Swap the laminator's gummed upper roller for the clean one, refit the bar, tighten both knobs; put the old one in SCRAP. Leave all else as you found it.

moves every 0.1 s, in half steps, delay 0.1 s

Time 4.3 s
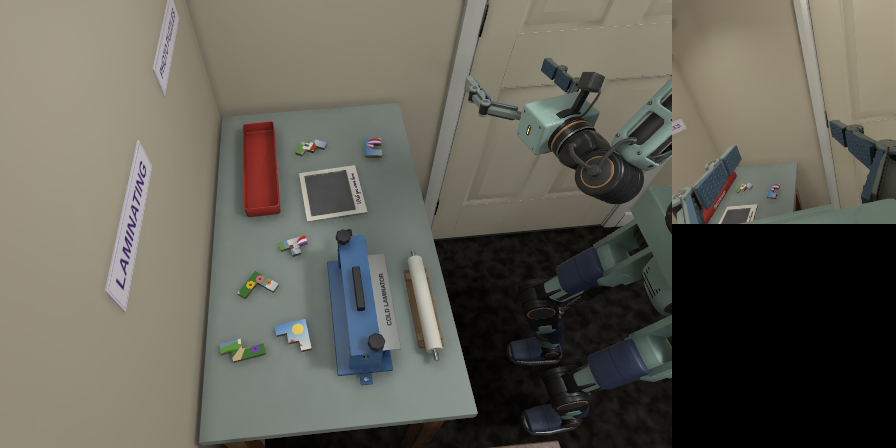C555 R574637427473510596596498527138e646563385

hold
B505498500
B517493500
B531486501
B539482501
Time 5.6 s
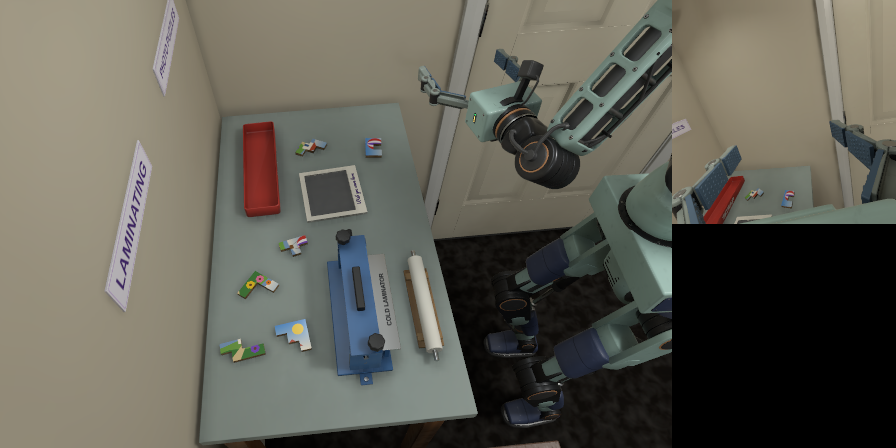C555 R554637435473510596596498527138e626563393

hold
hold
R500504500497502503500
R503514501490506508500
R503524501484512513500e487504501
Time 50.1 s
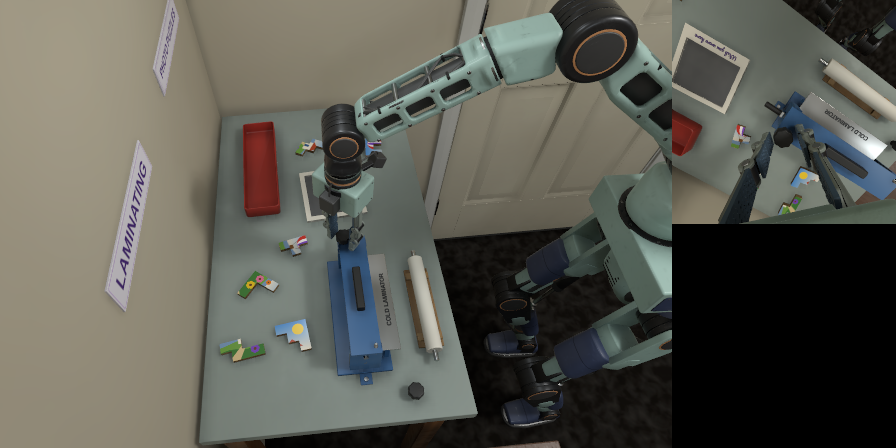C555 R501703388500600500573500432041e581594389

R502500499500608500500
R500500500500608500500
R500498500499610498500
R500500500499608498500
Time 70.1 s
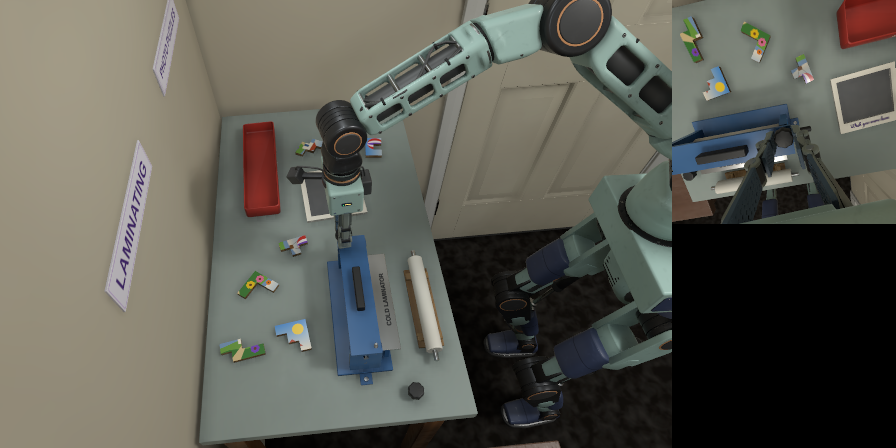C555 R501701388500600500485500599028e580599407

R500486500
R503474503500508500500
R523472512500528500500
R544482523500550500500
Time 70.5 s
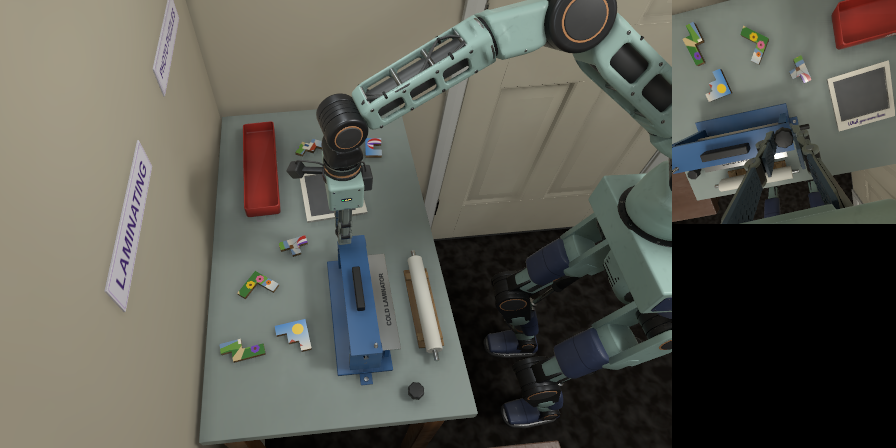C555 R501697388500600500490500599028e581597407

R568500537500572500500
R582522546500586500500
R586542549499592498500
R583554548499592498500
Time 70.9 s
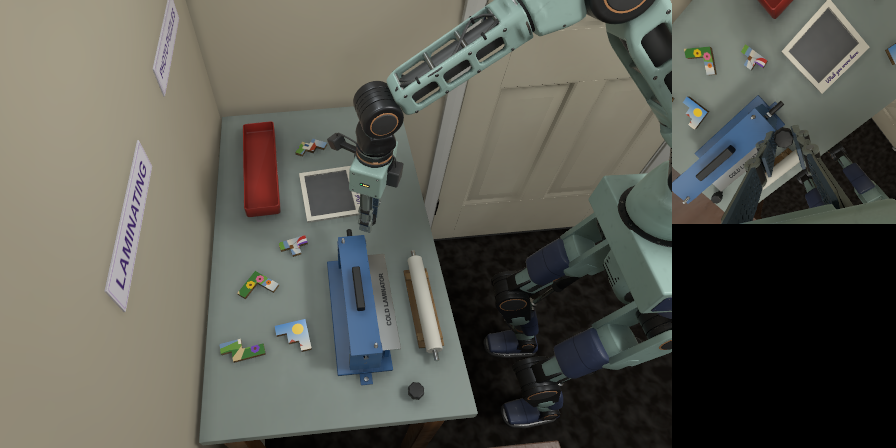C555 R517699396499600500545500589028e592586408

R572568541499590498500
R562576535499590498500
R547580524500588500500e482508484
R530576515500578500500e472518479
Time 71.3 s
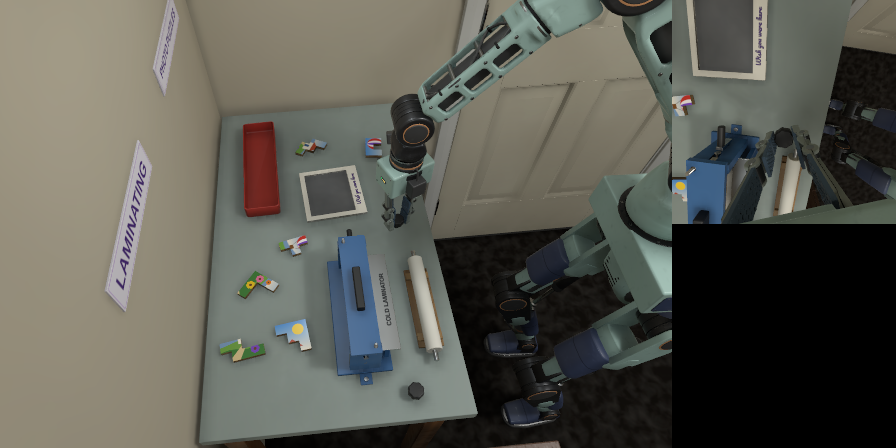C555 R532715405500600500592500539028e596582407

R515562509500554500500
R504546505500530500500
R501530502500514500500
R500520500
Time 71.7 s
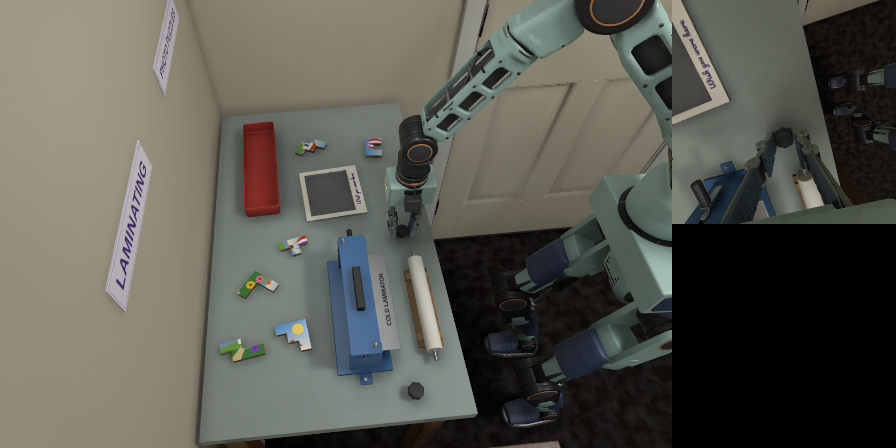C555 R535727407500600500600500504028e590587405

R499510498
hold
hold
R500502500500498500518
hold
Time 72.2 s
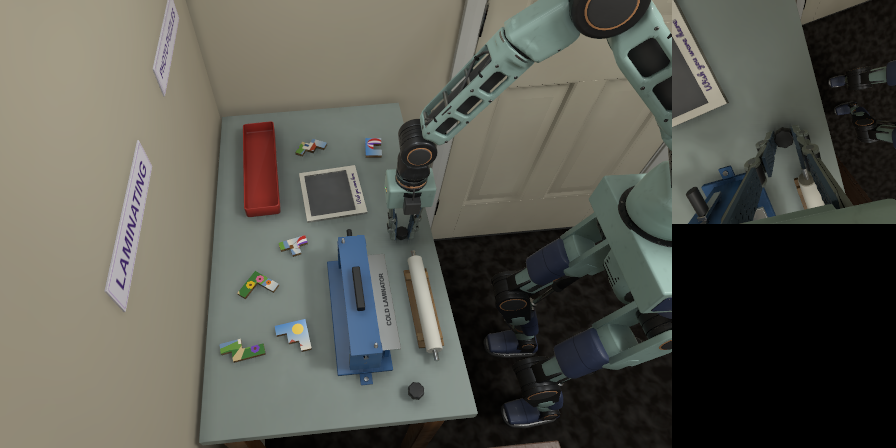C555 R535729407500600500600500503028e589588405

R500500500
hold
hold
hold
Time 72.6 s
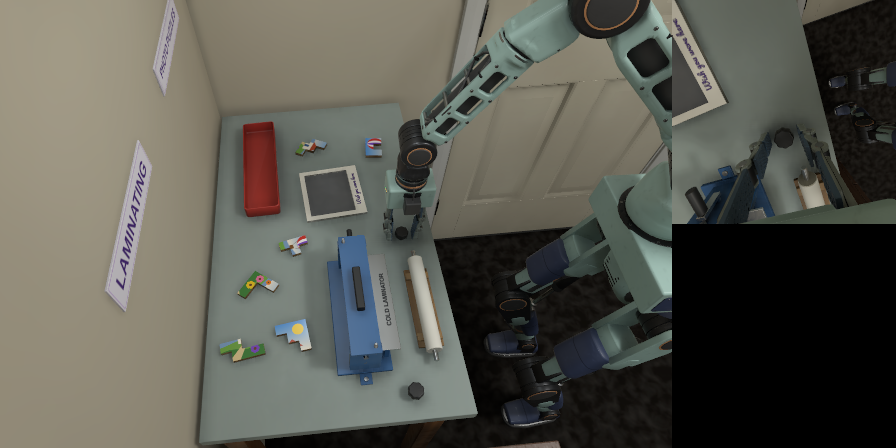C555 R535729407500600500600500504046e589588405

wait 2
R499488498
R499472498
R500450496501506502500
R498434490500514506500
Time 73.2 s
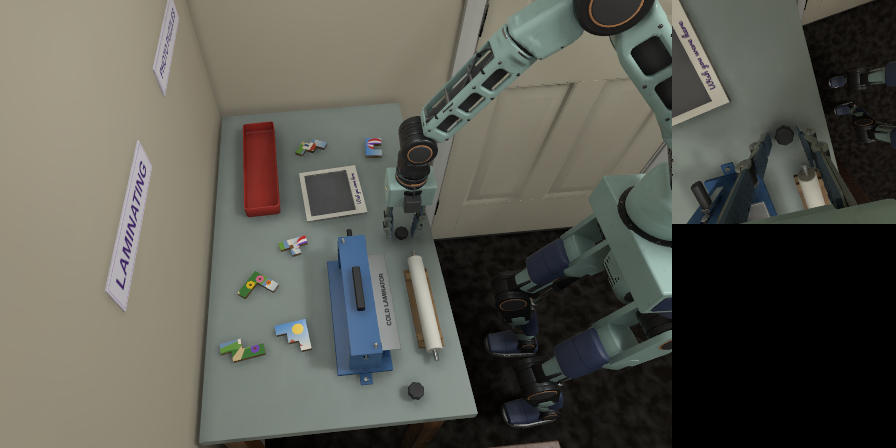C555 R535726407500600500600500504046e590586404

R488426472497532514500
R478424453493552520500
R472434438490564524500
R467444427487570525500
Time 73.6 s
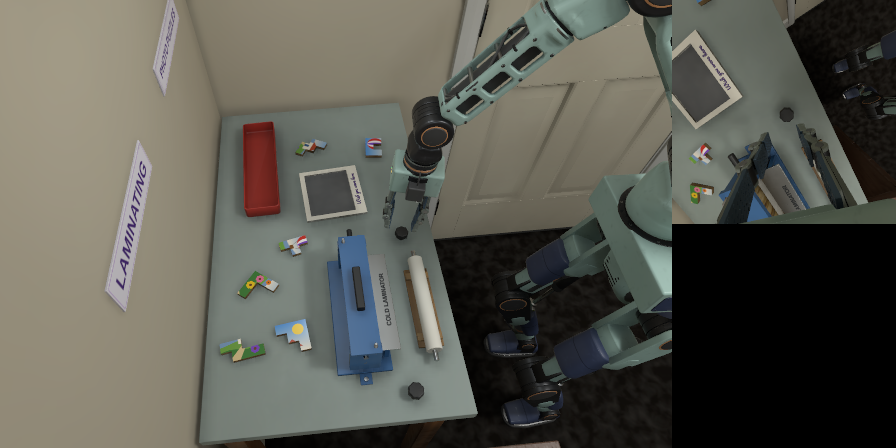C555 R532710401489599500597510479046e601576398

R463454418482572525500
R461466417479570522540
R457474414475570517540
R456480412473568513540
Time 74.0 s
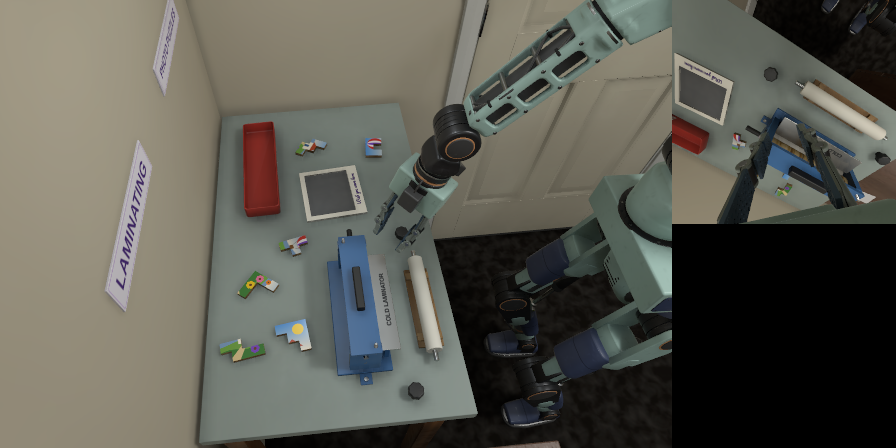C555 R524700384471596499569521431048e608570385

R457490414472568510540
R461498423471566508535
R467508442476552506500
R474514459482536503500
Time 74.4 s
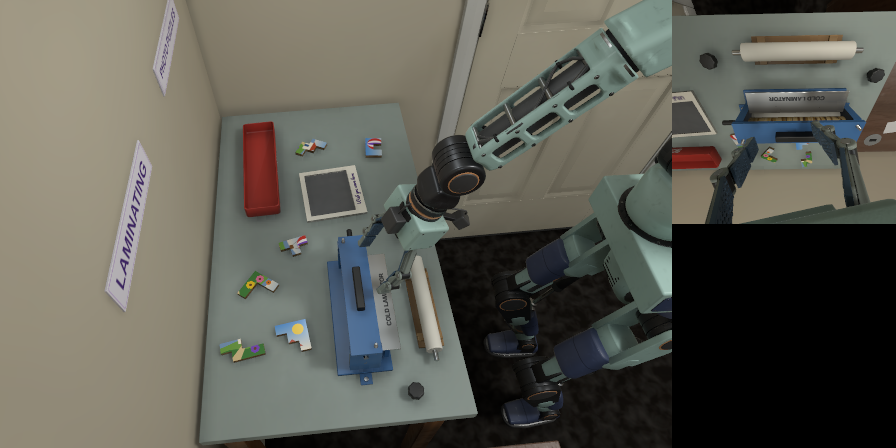C555 R515697365462592498524508403098e607572373

R480522478490518502500
R484526494
R489524500
R492518501
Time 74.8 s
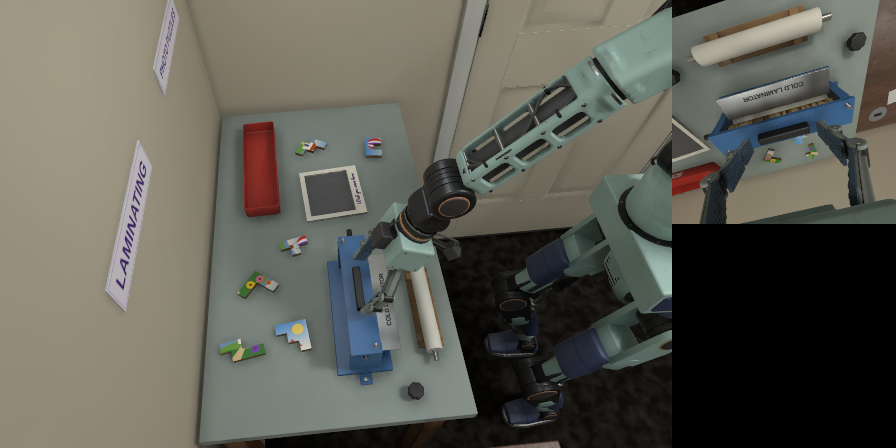C555 R510701360460591497507500400105e602576368

R497508499
hold
R500500500
hold
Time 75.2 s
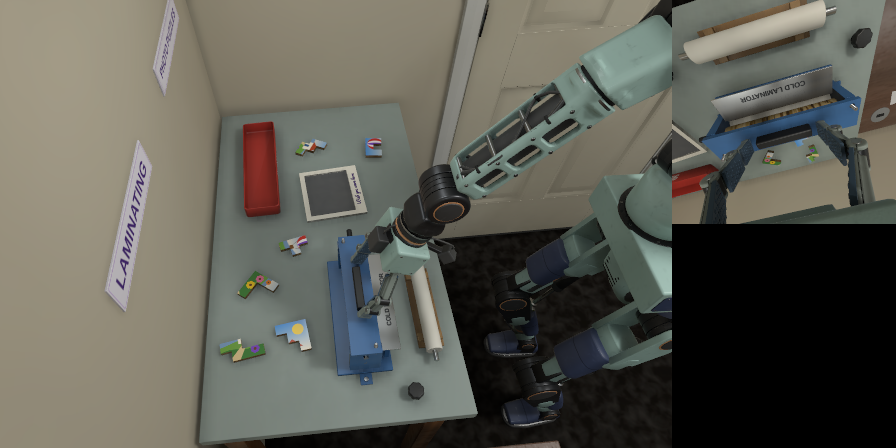C555 R509704360460591497508500400105e600577368

hold
hold
R496502502
R494504500500500500473
hold
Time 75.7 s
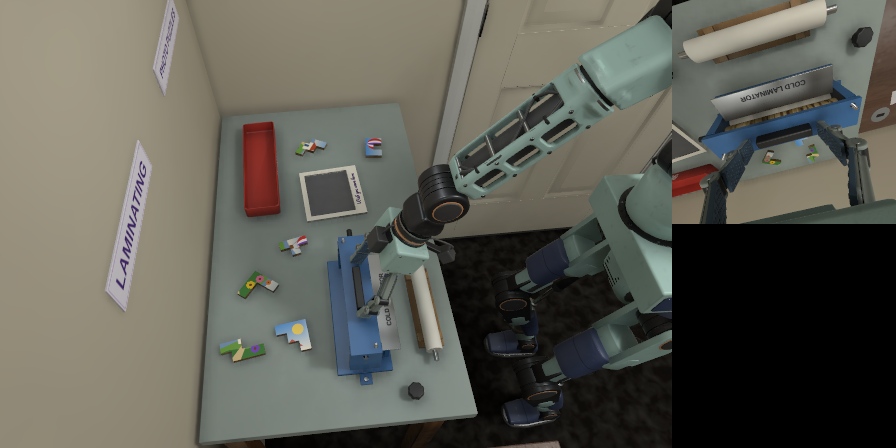C555 R509704360459591497508500400105e600577368

hold
R500500500
hold
hold
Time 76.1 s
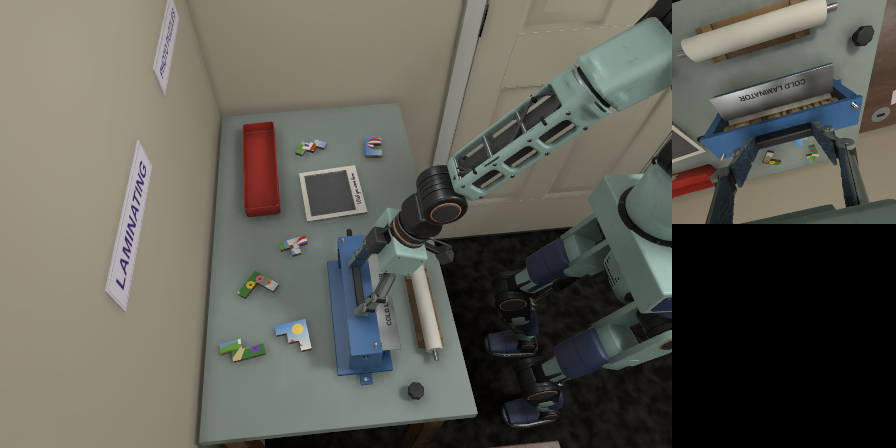C555 R508704360460591497508500400089e599578368

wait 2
R500486500
R500472500
R500456500
R501448502
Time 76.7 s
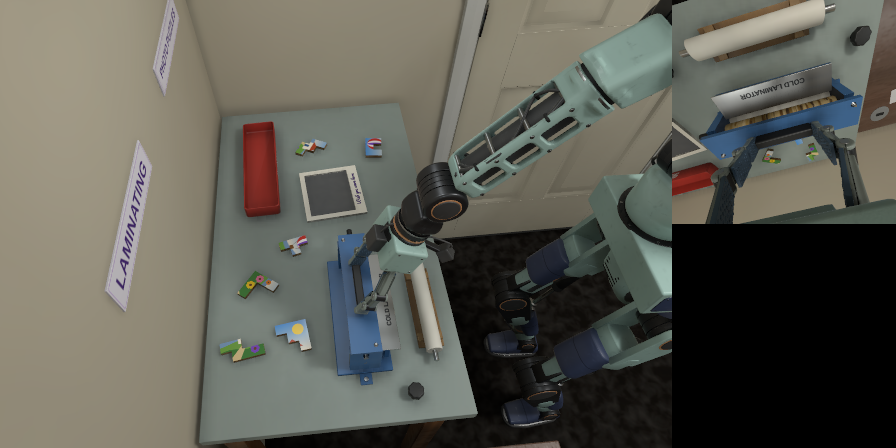C555 R508702360460591497508500400089e601577368

R503456507
R507466521
R516480548
R527490573
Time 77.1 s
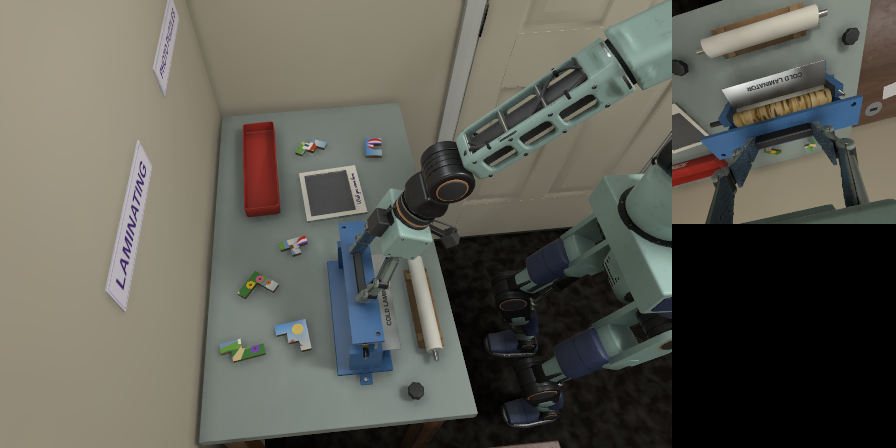C555 R509693362460591497508500400089e606573370

R531502589
R534512596
R532518597
R532520597502500499500
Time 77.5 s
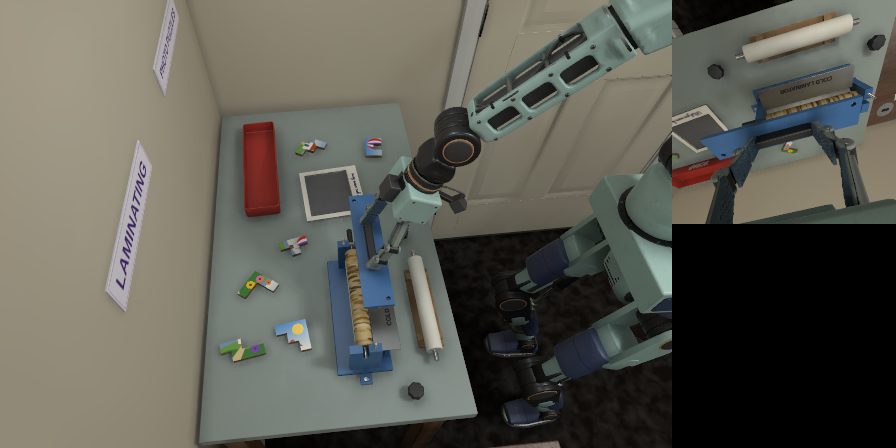C555 R515693380459591496508499400089e610569381

R534522596
R534524596
R533526594
R534530596
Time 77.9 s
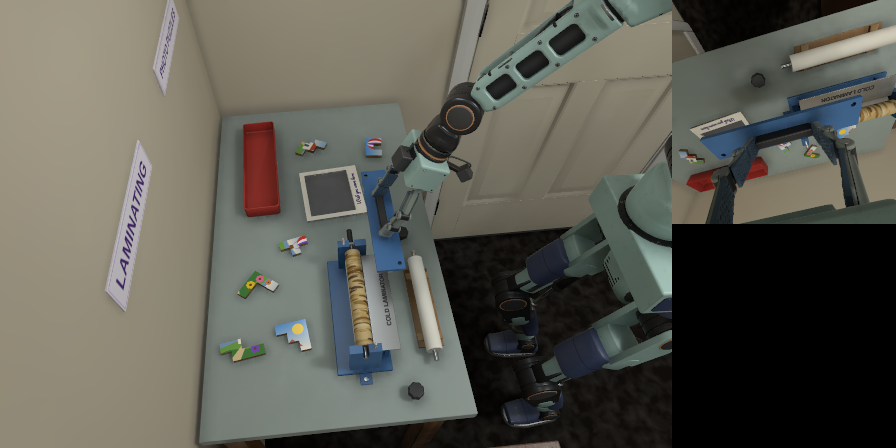C555 R523698401460591496508500400089e611569394

R533532594
R533532594
R532534593502502499500
R532536593
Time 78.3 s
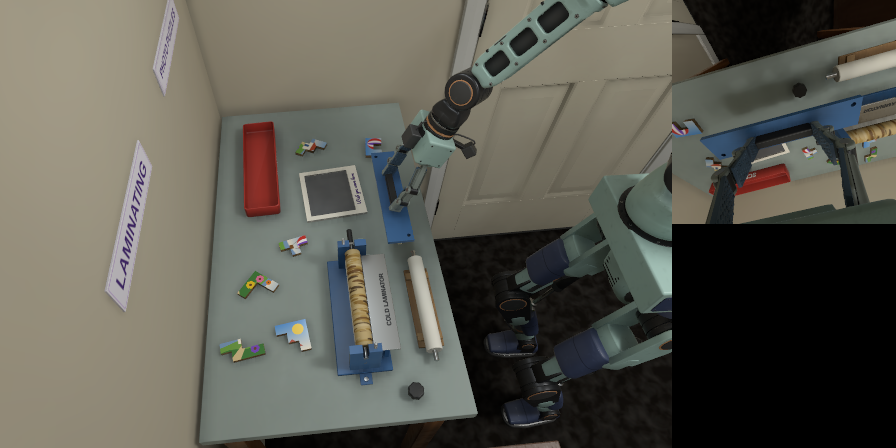C555 R530705422460591496508499400089e613572410

R530540587
R530542583
R523540566
R518540549
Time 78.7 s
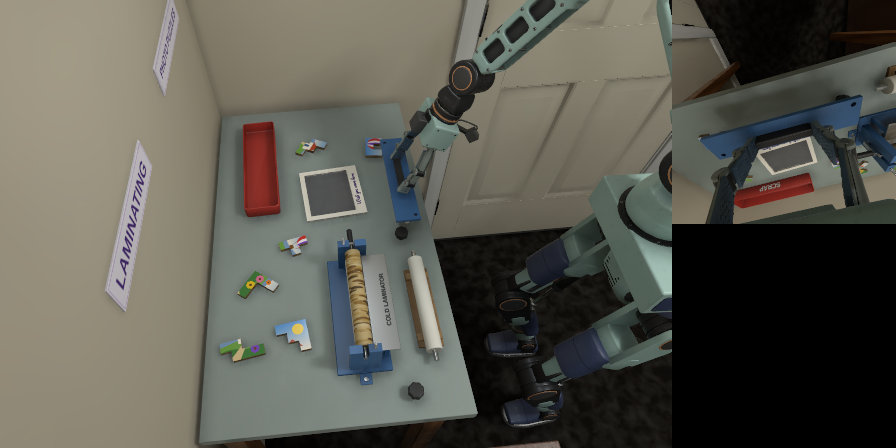C555 R537714441460592497507500400089e615579426

R510534528
R503528512
R501522502
R502518499
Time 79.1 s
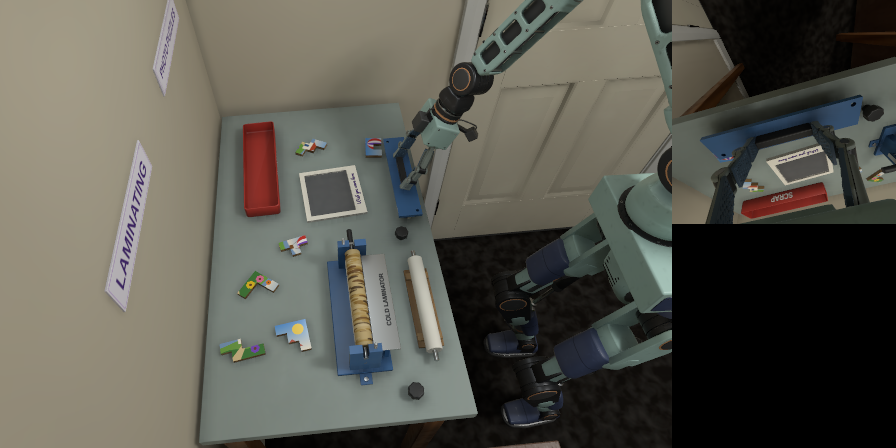C555 R540722448460592497507500400089e614585435

hold
hold
hold
R499502498502498499515
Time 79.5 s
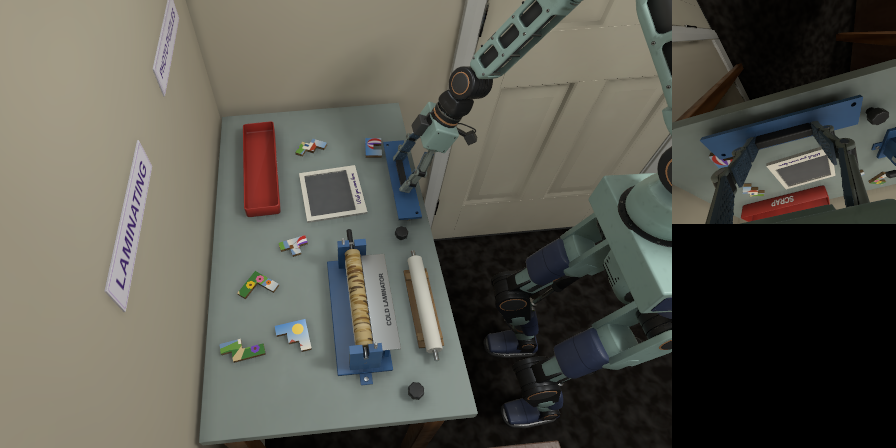C555 R540725448460591496507499400089e614586437

R499500498
hold
hold
hold
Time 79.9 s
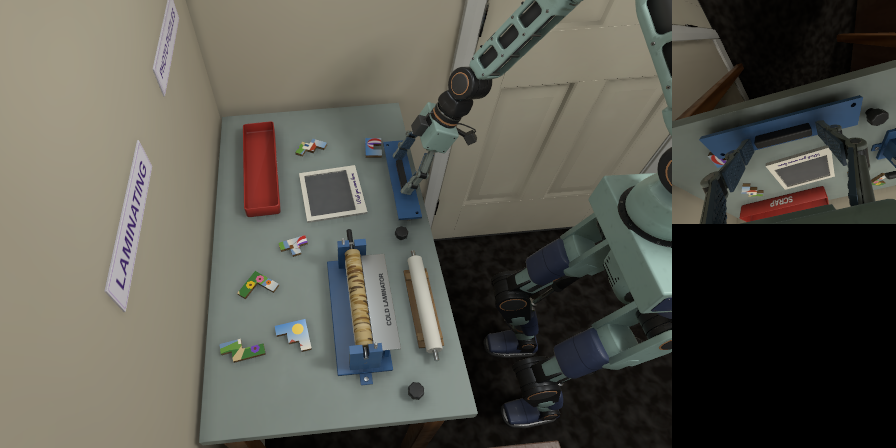C555 R540725448460592496508499400104e614586436

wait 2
R507486501
R513472499
R514460492503498501500
R511454480505492502460
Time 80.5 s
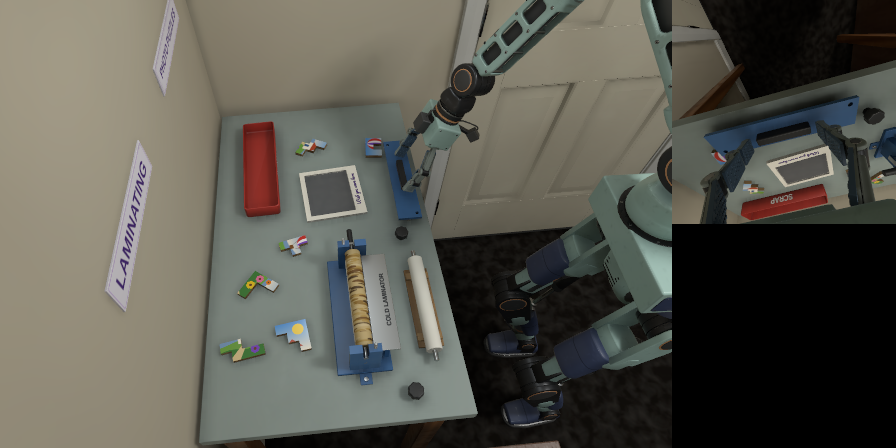C555 R541722448460592496508500400104e616584435

R500452452512482502460
R485456424517472499460
R476462408523462499460
R472468403528456499460
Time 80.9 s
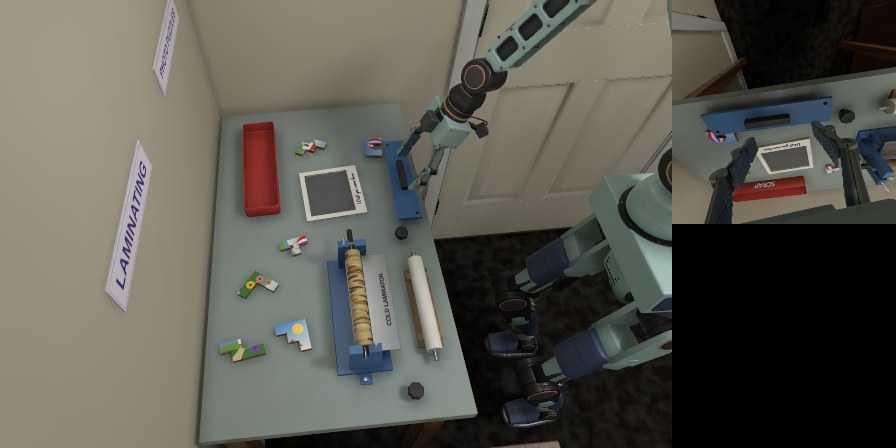C555 R541711438459591499521508403086e618575423

R469476400530454498471
R467480401527454497500
R465482402524454496500
R464484400524454494500
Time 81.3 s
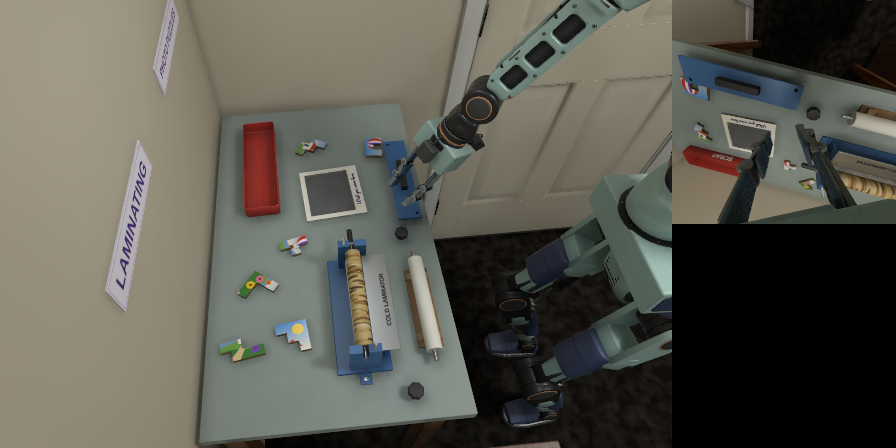C555 R534706417460591505552527419043e613570402

R462486394523450493500
R462490394519450490500
R462492399515450489500
R461496397512450488500e473516466
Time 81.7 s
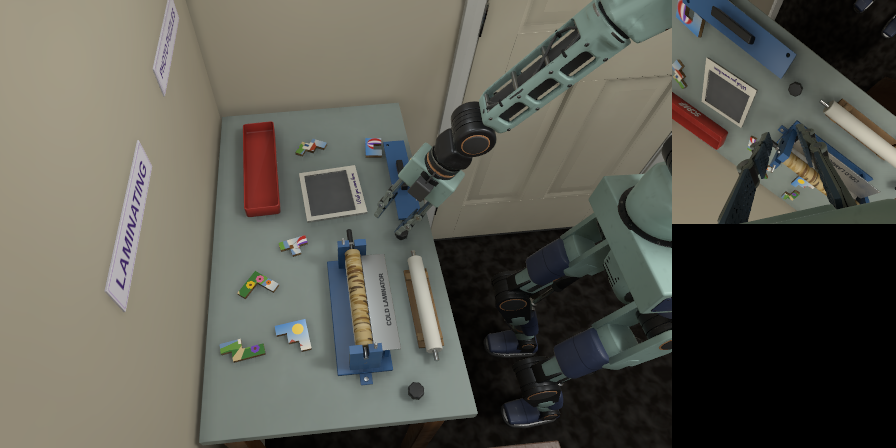C555 R526702395463593506579535449043e609570386

R460500400511450489500
R460502400509448490500
R463508412507456491500
R464514420506462493500
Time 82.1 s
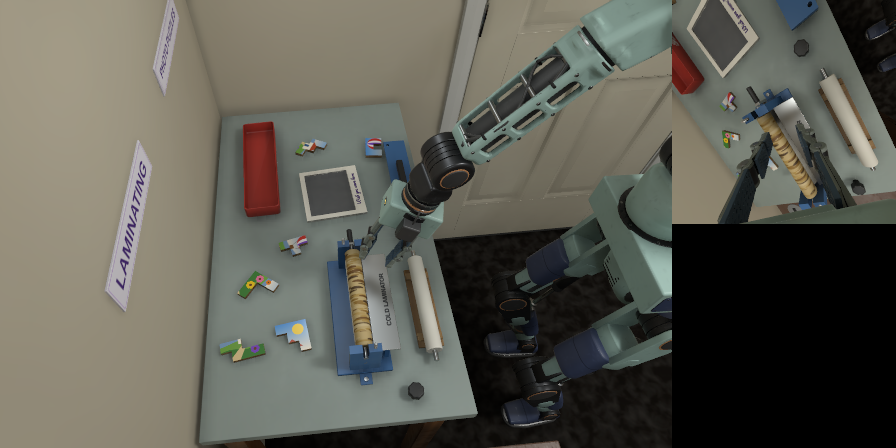C555 R517702373470595501594530486043e602574380

R471522443503474497500
R480528467499486498500
R486532487
R488532497
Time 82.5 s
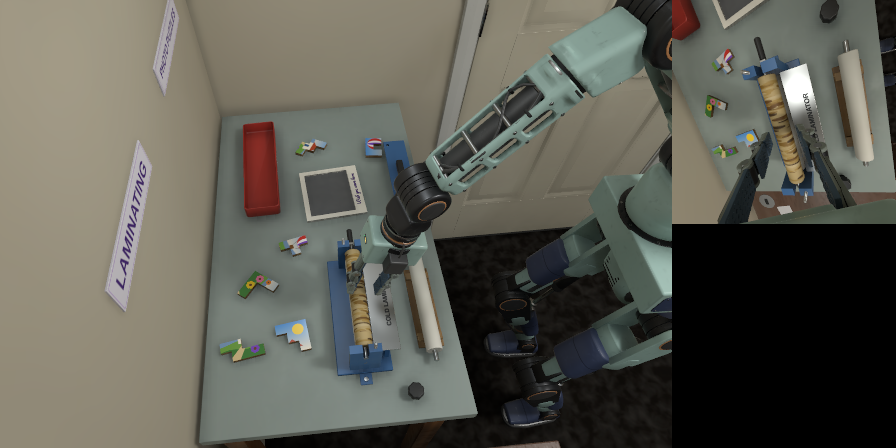C555 R511707360475597499596525507043e594581377

R491528499
R494522500
R496512502
hold
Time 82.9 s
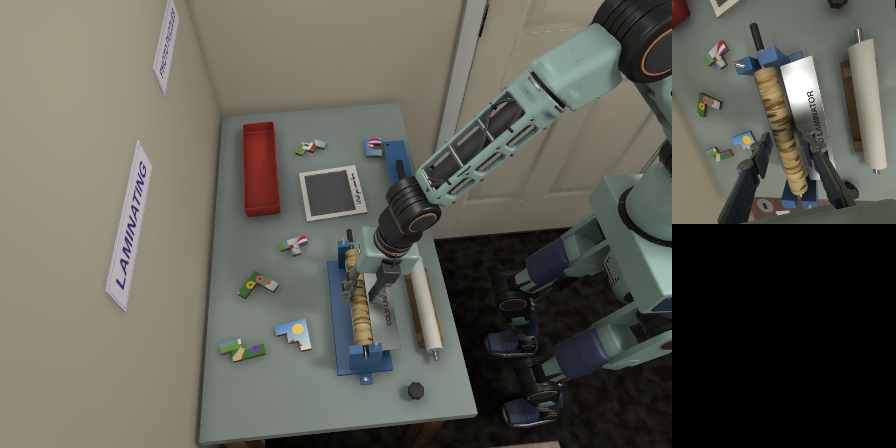C555 R509713359475597498596526507043e589584377

hold
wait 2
R499502498
R499504498501500502478
hold
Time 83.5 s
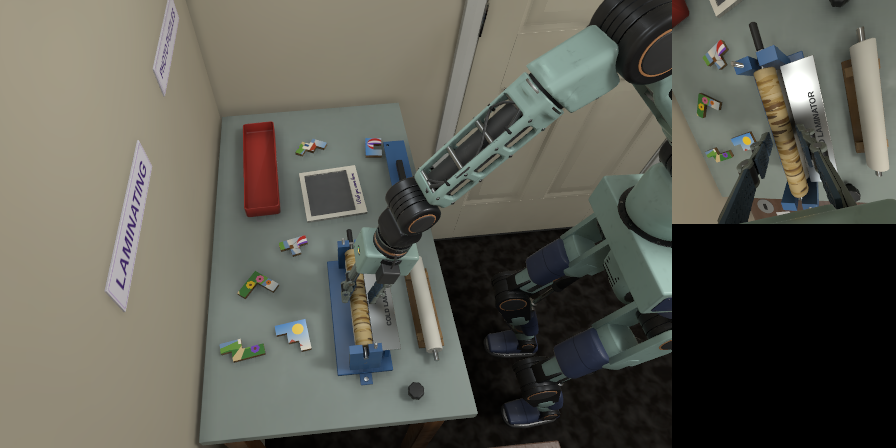C555 R509714360474597498596526507043e589585377

R500502500
hold
hold
hold
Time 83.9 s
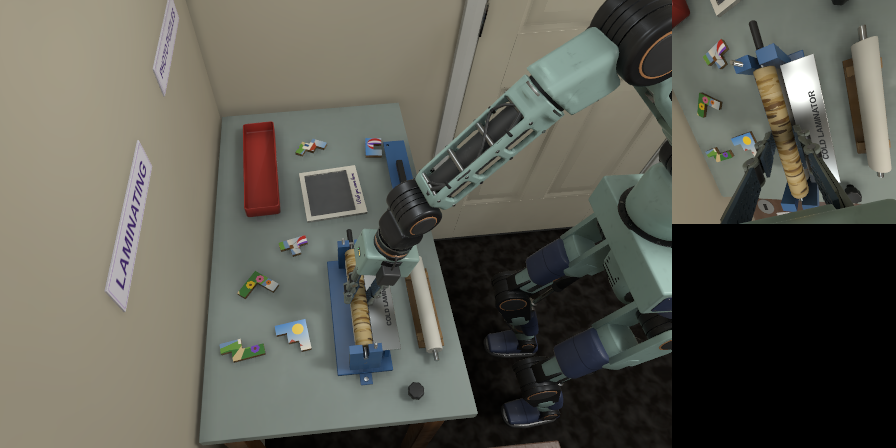C555 R508714359473596498596527507031e589585376

hold
hold
R500488500
R500472500
R500456500
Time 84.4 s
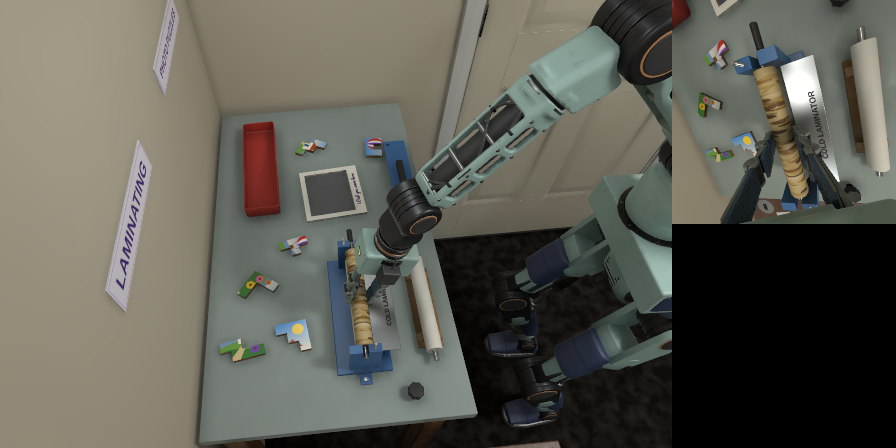C555 R509713359474596498596526507031e589584376

R500446500
R500442500
R498442505
R487448521500498504500
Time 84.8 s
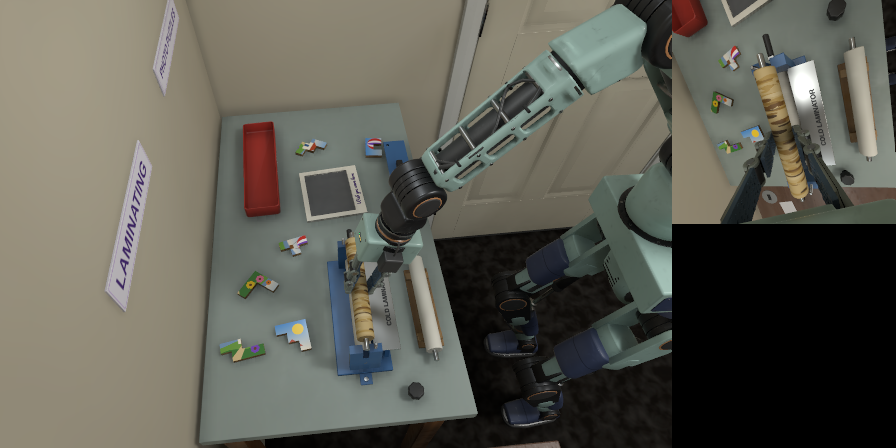C555 R509702360474596498596526507031e594580378

R476456541500498511500
R462470564498498516500
R454486580499498518500
R447502590497498519500
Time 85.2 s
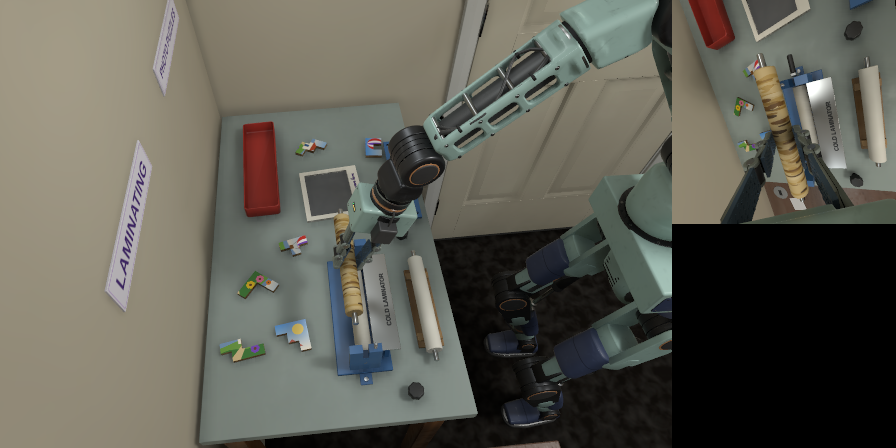C555 R502694370465594497593535508031e598577383

R446512592499498518500
R447520592499498513500
R448526587500498504500
R451532584500498496500
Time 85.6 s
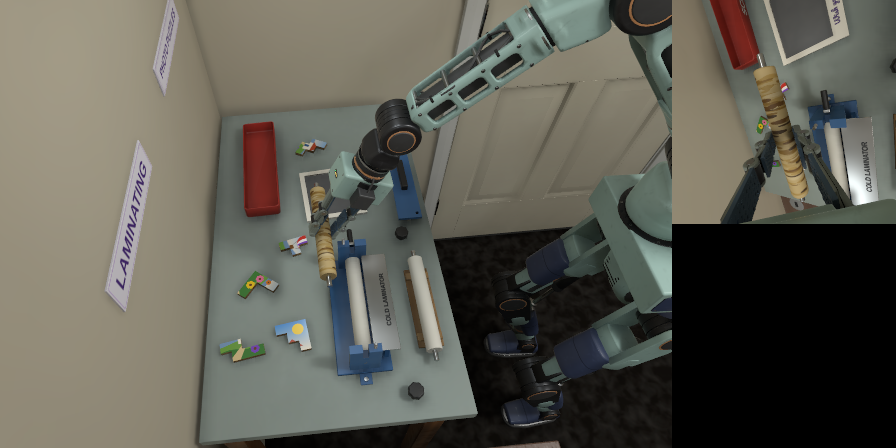C555 R491697390456590495589544509031e594581395

R452536583502498488500
R455542580502498484500
R459546574502498480500
R468546557503498477500
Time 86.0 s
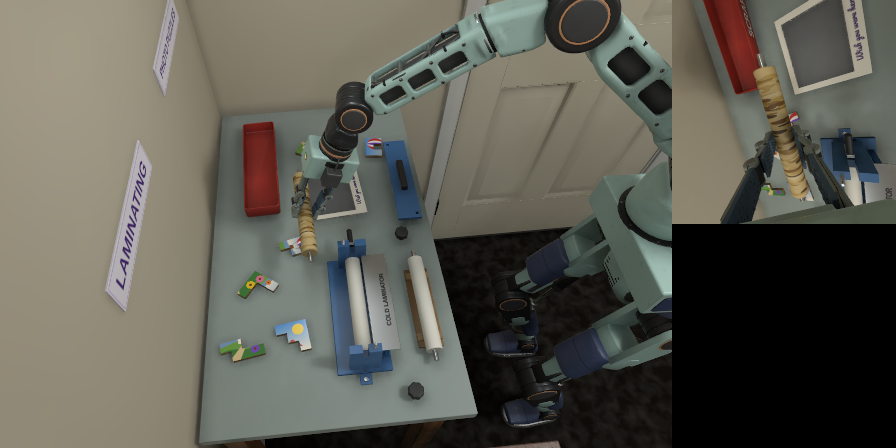C555 R481707408467594495594533511031e583595407

R476540541504498479500
R485530521505498485500
R493520509502500490500
hold
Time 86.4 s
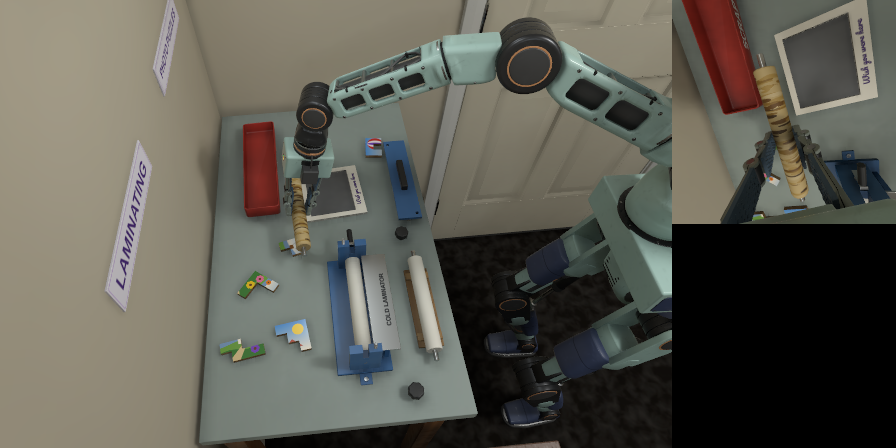C555 R476715416482598496597518514031e572614409

hold
R500496500
hold
hold
B501497500
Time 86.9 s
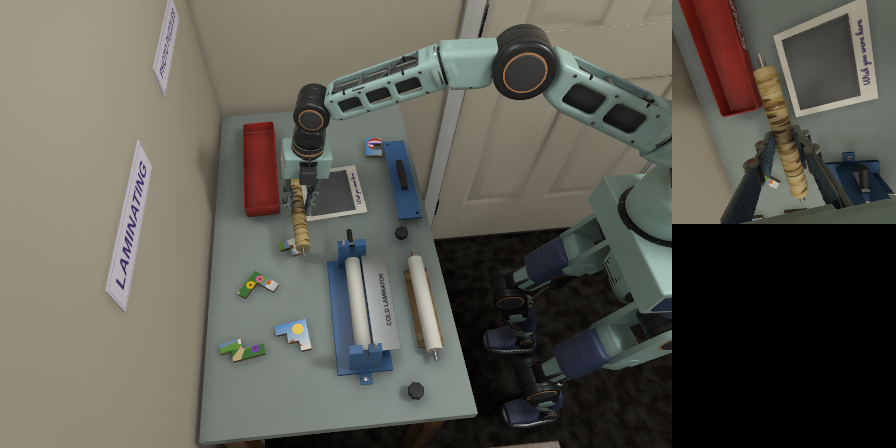C555 R476716416483598497598518513031e571617408

B504493500
B507487500
B510482500
B512477500
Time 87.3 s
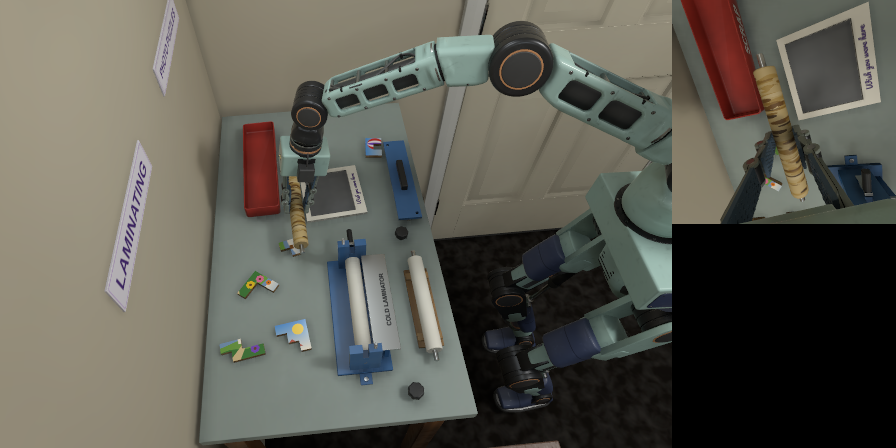C555 R474716419483598497598518513031e569616411

B514472500
B516469499
B517467499
B518466500
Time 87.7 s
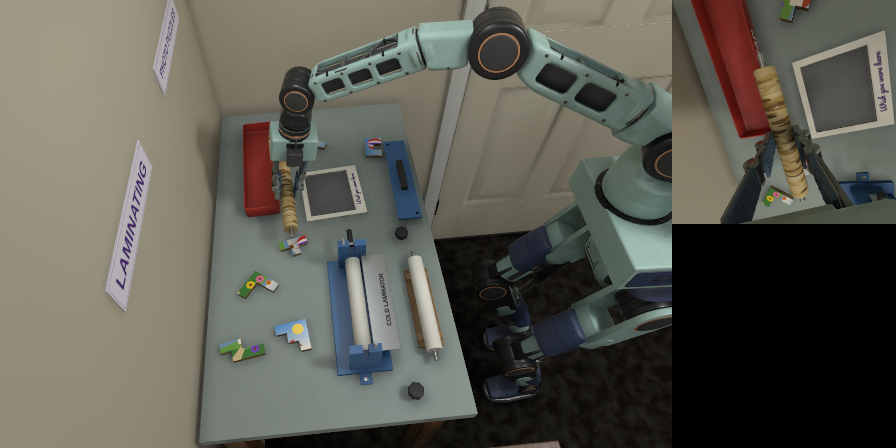C555 R468716430483598497598518513031e563616423

B519464500
B519464500
B519465500
B518466500
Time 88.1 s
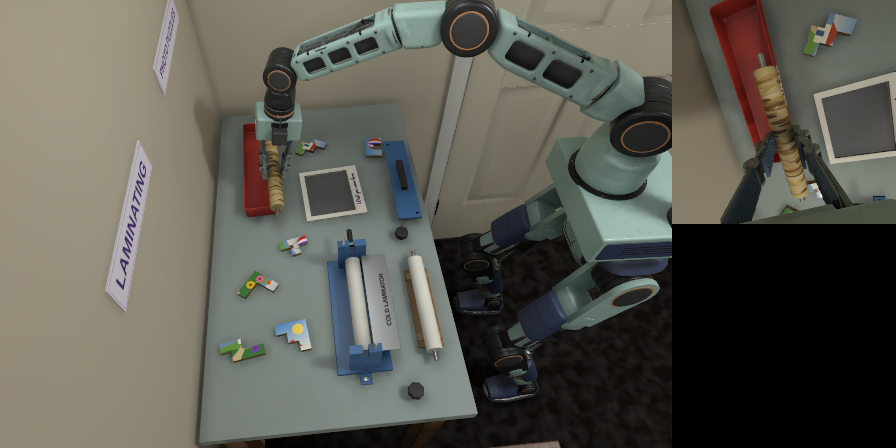C555 R459716446483598497598518513031e554617438

B516469499
B515471499
R502498499 B513476500
B511480500
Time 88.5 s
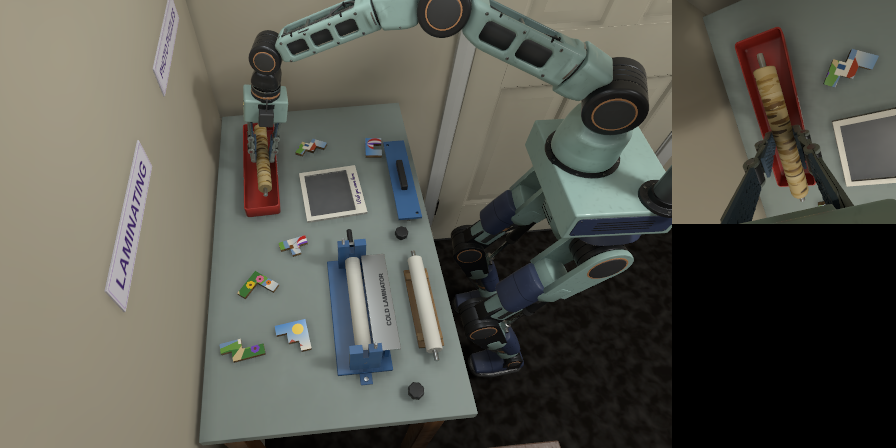C555 R452716460483598497598518513031e546617452

B508485500
B505490500
B502495500
hold
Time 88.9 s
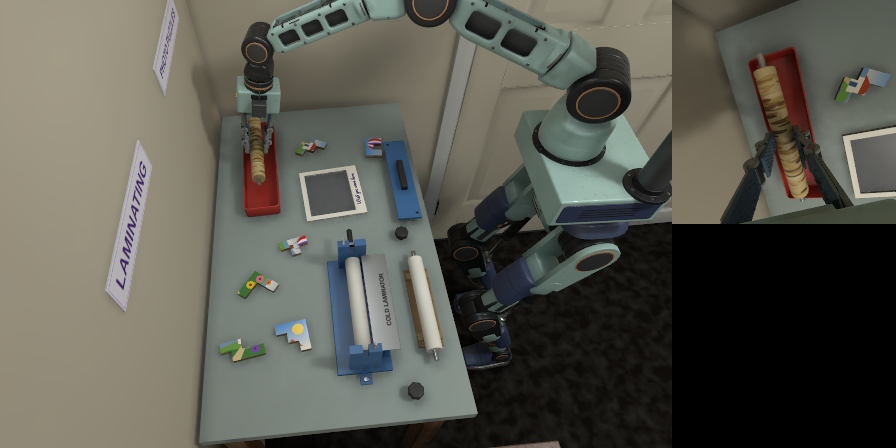C555 R448716467483598497598518513031e542616459

hold
hold
hold
R503506488500502500500
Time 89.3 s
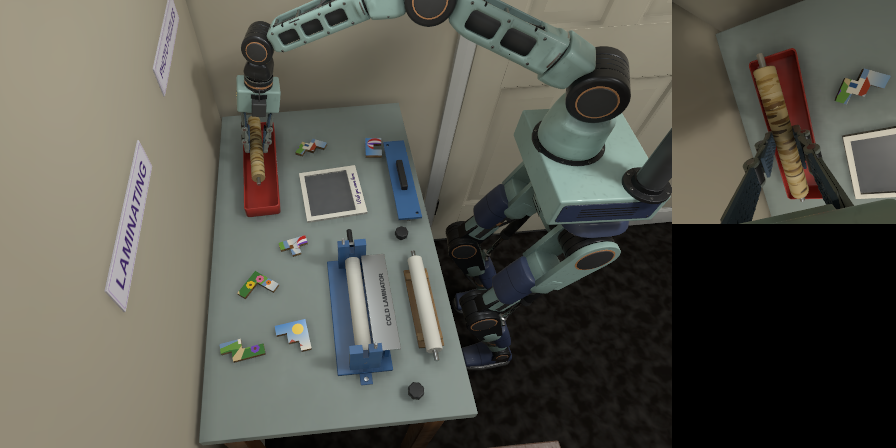C555 R448716467483598497598518513031e542616459

R506514478502504499500
R506526478
R505534485502502499500
R502536495
